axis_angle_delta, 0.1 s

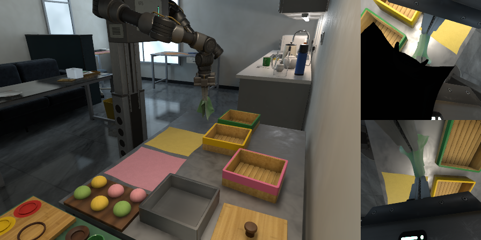R 530 -12 186, 3 4 -100, 88 48 5, 3. L 491 59 189, 26 -38 -89, -88 -48 -5, 2. Base. Camera 1158 -1051 548, -56 73 -38, 80 61 -1

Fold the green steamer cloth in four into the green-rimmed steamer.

right position: 0.5 -0.5 0.4; rotation: 0.29 -0.13 -0.95 7.9; gripper: 0.4
left position: 1.4 -0.1 0.4; rotation: 0.25 -0.12 -0.96 7.9; gripper: 0.4
